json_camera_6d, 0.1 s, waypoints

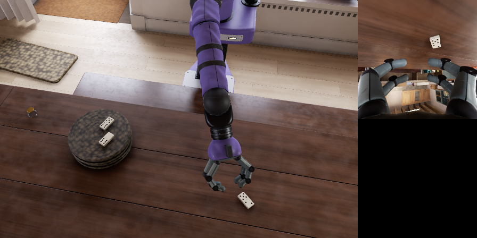R 146 197 822, 17 98 13, 97 -19 13, 38, tips 18 -27 130, 18 27 130, -18 27 130, -18 -27 130. Camera 855, 0 -60 -80
{"arm": {"position": [0.146, 0.197, 0.822], "rotation": [-0.149, -0.102, 0.984, 0.974, -0.187, 0.128], "gripper": 0.038, "thumb": [0.018, -0.027, 0.130], "index": [0.018, 0.027, 0.130], "middle": [-0.018, 0.027, 0.130], "ring": [-0.018, -0.027, 0.130]}}

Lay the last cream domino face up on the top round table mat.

{"arm": {"position": [0.189, 0.213, 0.817], "rotation": [-0.212, -0.055, 0.976, 0.948, -0.256, 0.191], "gripper": 0.038, "thumb": [0.018, -0.027, 0.130], "index": [0.018, 0.027, 0.130], "middle": [-0.018, 0.027, 0.131], "ring": [-0.018, -0.027, 0.131]}}
